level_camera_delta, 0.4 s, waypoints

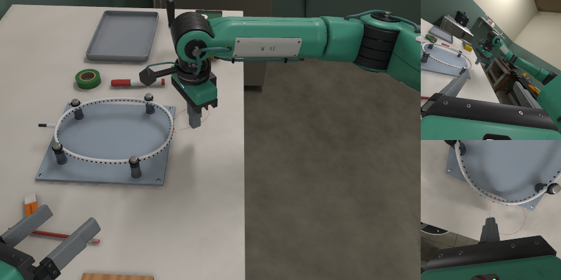R -31 631 672, 0 100 0, -51 0 86, 0. L -200 501 331, 56 7 82, 76 -44 -48, 110. Camera 1467, 0 72 70, 100 0 0

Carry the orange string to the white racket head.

R494500501500503506500 L501500500500500500500
